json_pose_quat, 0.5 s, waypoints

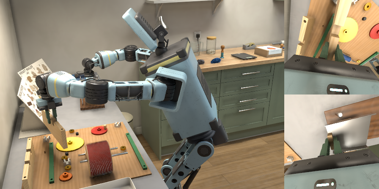R 629 -201 943, 0 0 -100, 41 -91 0, 14. L 607 363 1010, -1 1 -100, -71 -71 0, 20. Base. Camera -113 1508 1620, 20 -91 -36, -98 -20 -4
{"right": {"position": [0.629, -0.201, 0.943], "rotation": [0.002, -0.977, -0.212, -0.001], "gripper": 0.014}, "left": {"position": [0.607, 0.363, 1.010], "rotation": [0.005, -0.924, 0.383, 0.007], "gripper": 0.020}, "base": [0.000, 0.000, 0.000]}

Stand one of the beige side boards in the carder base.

{"right": {"position": [0.628, -0.201, 0.943], "rotation": [0.000, -0.977, -0.212, -0.001], "gripper": 0.000}, "left": {"position": [0.633, 0.166, 1.064], "rotation": [0.004, -0.970, 0.243, 0.010], "gripper": 0.000}}
